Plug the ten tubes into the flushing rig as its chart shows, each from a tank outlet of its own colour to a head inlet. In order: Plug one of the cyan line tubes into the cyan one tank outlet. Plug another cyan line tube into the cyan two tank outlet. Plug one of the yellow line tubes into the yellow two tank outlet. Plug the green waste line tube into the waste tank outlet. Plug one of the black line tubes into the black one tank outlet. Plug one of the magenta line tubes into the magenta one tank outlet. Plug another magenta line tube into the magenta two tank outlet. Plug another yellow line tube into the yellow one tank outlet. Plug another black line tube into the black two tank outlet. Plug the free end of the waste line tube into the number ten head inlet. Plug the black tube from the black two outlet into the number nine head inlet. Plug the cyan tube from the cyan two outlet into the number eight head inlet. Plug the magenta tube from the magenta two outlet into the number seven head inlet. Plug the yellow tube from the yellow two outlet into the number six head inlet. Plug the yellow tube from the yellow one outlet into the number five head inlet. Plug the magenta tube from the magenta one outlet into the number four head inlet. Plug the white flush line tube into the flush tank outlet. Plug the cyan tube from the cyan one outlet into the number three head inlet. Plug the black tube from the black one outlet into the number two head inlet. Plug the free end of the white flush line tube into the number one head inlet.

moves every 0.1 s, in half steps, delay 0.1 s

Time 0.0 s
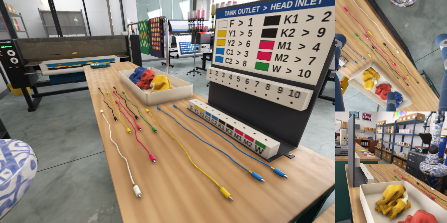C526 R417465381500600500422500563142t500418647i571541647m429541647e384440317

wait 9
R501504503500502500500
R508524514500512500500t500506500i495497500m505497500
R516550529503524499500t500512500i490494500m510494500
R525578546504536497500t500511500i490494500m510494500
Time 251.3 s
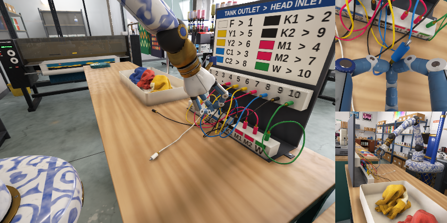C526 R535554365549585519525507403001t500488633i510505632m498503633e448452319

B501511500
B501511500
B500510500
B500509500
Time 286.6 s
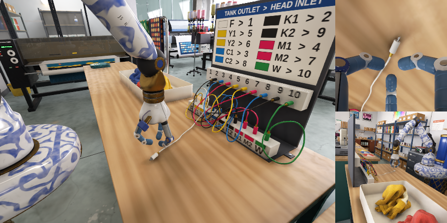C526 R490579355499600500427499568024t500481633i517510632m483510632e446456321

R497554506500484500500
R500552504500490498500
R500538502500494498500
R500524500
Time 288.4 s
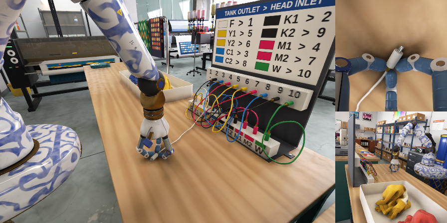C526 R489592356500600500420500560012t500484632i513508632m491505632e454463324

Rm503498501
Rm503498501
Rm503498501
Rm503498501
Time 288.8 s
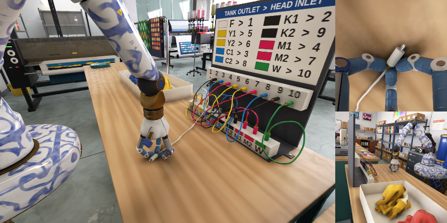C526 R489592356500600500420500560009t500483632i513508632m495503632e454463324

Rm504498501
Rm500499500
Rt500503499i497498499m502498498
Rt500506498i494496497m505497496
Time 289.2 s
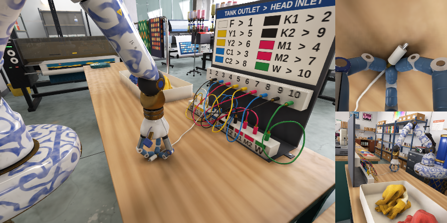C526 R489592356500600500420500560007t500483632i514508632m498502632e454463324

Rt500507497i493495495m506496494
Ri494496496m506496495
hold
hold
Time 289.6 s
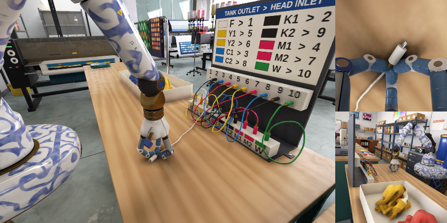C526 R489592356500600500420500560002t500486631i510506630m499502631e454463324

R500496502
R505472511
R510444519500504500500t500504498i496498498m505496496
R511420527500520498500t500503499i497498499m504497497
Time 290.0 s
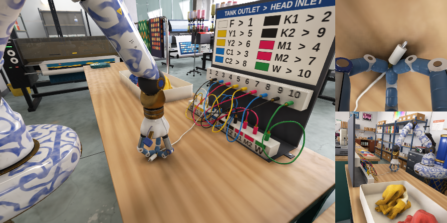C526 R490590357500600500420500560002t500486631i510506630m499502631e453462324

R513410532502540496500i496498498m505496496
R513420530502556496500t500505498i495497497m506496495
R511436525502568496500i494496496m507495494
R511452527503572494500
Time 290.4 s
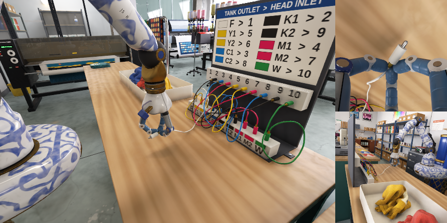C526 R492572363503600501439501579002t500486631i510506631m499502631e443454326

R514462536505572492500t500505498m507495495
R519474544507572493500
R523484551507570493500t500506497
R524488555509570493500m507495494
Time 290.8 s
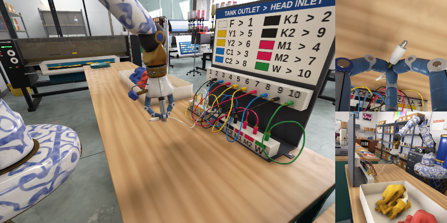C526 R496564370508600501488500599002t500487632i510506631m499502632e438451332

R524490555511570491500
R526492555513570491500
R526492557513572491500
R524490557513572491500
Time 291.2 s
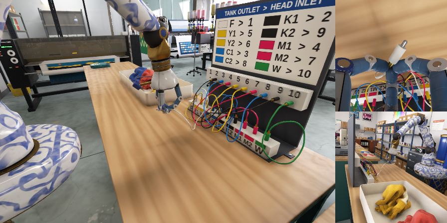C526 R501562382514599502539493592002t500487632i510506631m499502632e439453341

R524490557515572492500
R526490557515570492500
R526490557517570492500
R524492559521568492500
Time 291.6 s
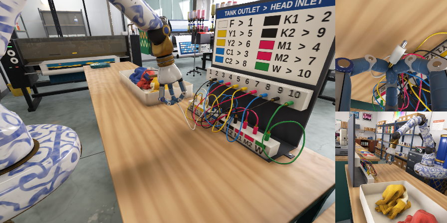C526 R507560394521598502579482558002t500487632i510506631m499502632e439455350

R524490559523568490500
R526490557525568491500
R528490559525568491500
R526490559525566493500
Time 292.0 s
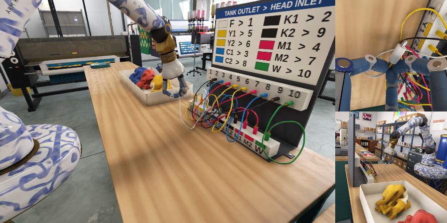C526 R513558407528596505595472509002t500487632i510506631m499502632e438459359

R526490559527566493500
R526490559529566493500
R526490561531566493500
R526490561535562494500
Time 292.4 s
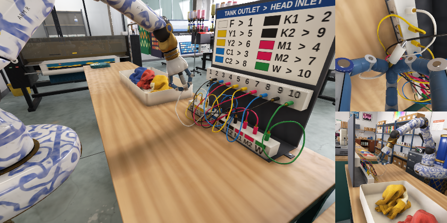C526 R519556420536593507585471457002t500487632i510506631m499502632e438464369

R528490559539562494500
R530494557539562494500
R535498554539560496500
R549510549538554498500
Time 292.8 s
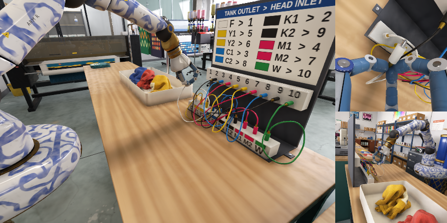C526 R525554433544589512554485417002t500487632i510506631m499502632e437471378

R562520541534546498500m507495494
R561524531522528498500
R548520523
R527510511
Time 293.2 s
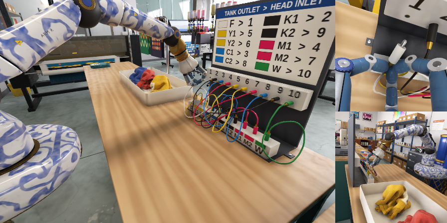C526 R537557442549585517524505403002t500487632i510506631m499501632e442483384

R510504503502500498500
Rt500504498i496498498m505496496
hold
hold
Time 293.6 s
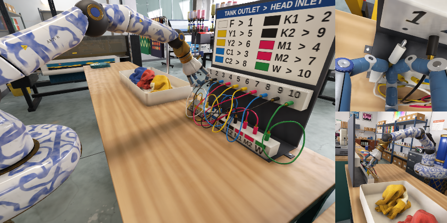C526 R540559444550585518523507403002t500487632i510506631m499501632e445488385

R506500505
R511500509
R513502509
R511502507
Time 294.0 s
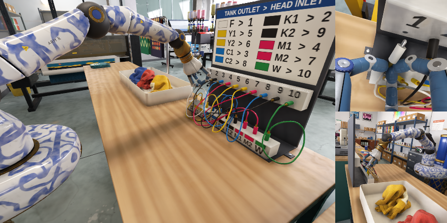C526 R541559445550585518523507403002t500487632i510506631m499502632e446490385

R510498505
R508498503500500498500
R504494498503500494500t500504498i497498498m504497497
R502490496505498488500i496498498
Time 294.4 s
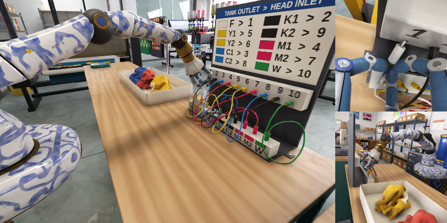C526 R543559446550585518523506403002t500486632i510506631m499502632e448494385

R501484492510498483500t500505497i495497497m506496495
R501482492510498481500t500506496i494496496m507495494
R501480492510498481500m508494494
R505480492510498483500t500507496i493496496
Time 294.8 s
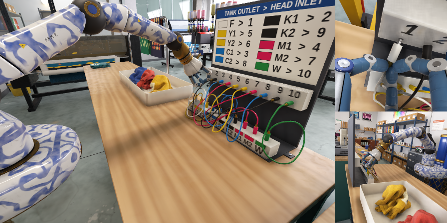C526 R543557445558578523526509404002t500487633i510506631m499502632e443485385

R507482493510500483500m508494494
R507486495508500485500
hold
R506496501502500496500
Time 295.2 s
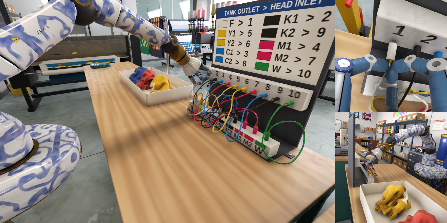C526 R543553444567569528528512405002t500486633i510505631m499501632e438480385

hold
R504498500
hold
hold
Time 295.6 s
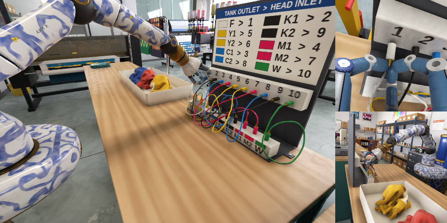C526 R544553444568568529528513405001t500486633i510505631m499501632e437479385

R504498502
R504498504
R507500507
R511500507
R515498506
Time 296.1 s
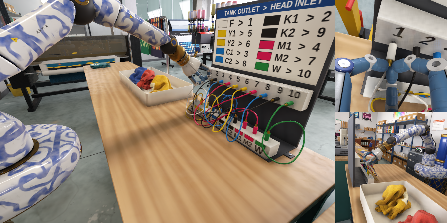C526 R543553444568568529528513405001t500487633i510505631m499501632e437480385

R517498506
R519500508
R517498508
R517498508
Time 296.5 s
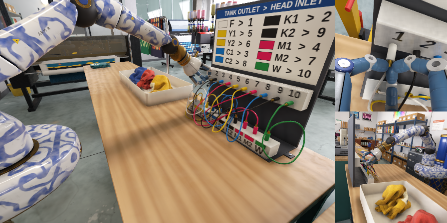C526 R545553445568568529528513405002t500487633i510505631m499502631e439481386

hold
hold
R510498501t500506497i495497497m506495496
R502498496t500501498i500500499m498500499
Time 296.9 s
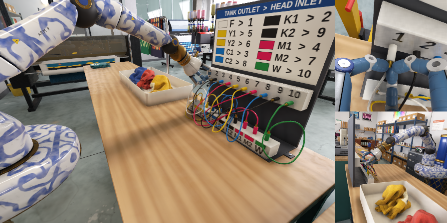C526 R545553445568568529528513405002t500487633i509505631m499502631e439482385

R495498493t500495500i506503501m488506501
R489496491t500494500i507504502m484508501
R481490490t500495500m484507502
R473478489m491504501
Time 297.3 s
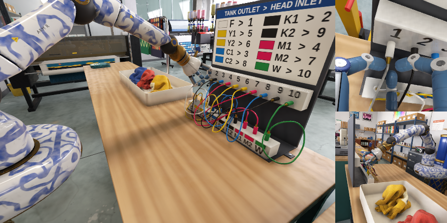C526 R544552444568567529528513405018t500481633i515508632m487508632e437479385

R458458481t500499500m497501501
R438440473i501501500
R421432464m501500500
R408434458498500502500e420420455
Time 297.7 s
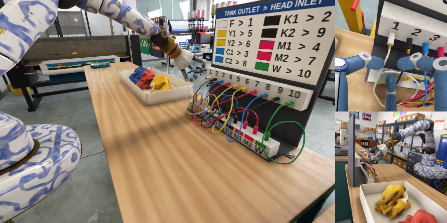C526 R533542439568567529528513405024t500480633i517510633m482510633e429469382

R401450451
R395464445
R393474444
R399478445
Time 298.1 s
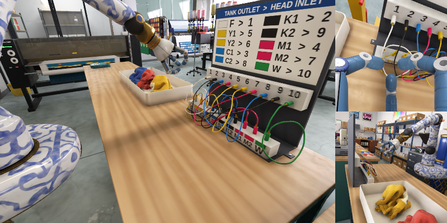C526 R512532429568567530529513405024t500480633i517510633m483510633e410454372

R422484456
R447490470
R473496485
R490500495498502502500
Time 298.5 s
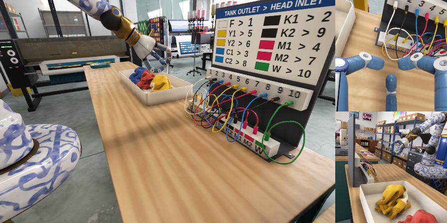C526 R497529421568567530529513405024t500480633i517510633m483510633e395447363

hold
hold
hold
hold
R500498500
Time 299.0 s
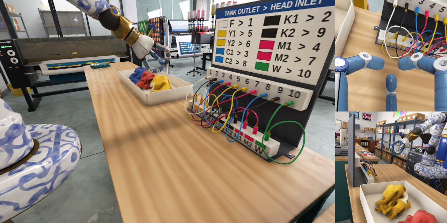C526 R496529421568568529528512405024t500480633i517510633m483510633e394447363

R500498502
hold
hold
hold
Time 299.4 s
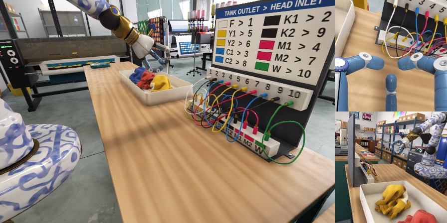C526 R496529421568568529528512405024t500480633i517510633m483510633e394447363

hold
hold
hold
hold
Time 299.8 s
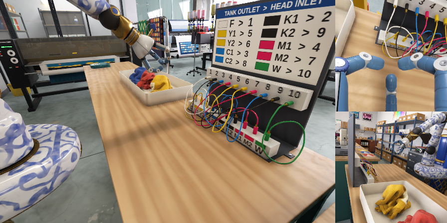C526 R496529421568568529528512405024t500480633i517510633m483510633e394447363

hold
hold
hold
hold
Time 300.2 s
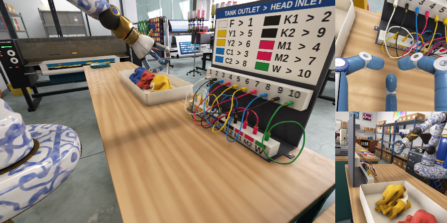C526 R496529421568568528528512405024t500480633i517510633m483510633e394447363

done
